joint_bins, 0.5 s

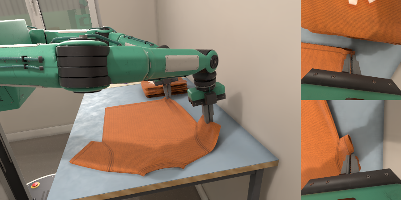R joints 91 34 -103 63 -88 74 -57, 770 -308 59, 11 -1 -99, 99 -7 11, 3. L joints 86 11 -99 64 86 -76 -39, 724 20 28, 10 -1 -99, 99 -7 10, 4. Torso joints 536. Base. Camera 461 -898 428, 17 90 -40, 97 -22 -9

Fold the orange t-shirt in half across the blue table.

142 155 127 184 108 119 161 8 134 139 124 161 108 137 155 7 128 128 128 128
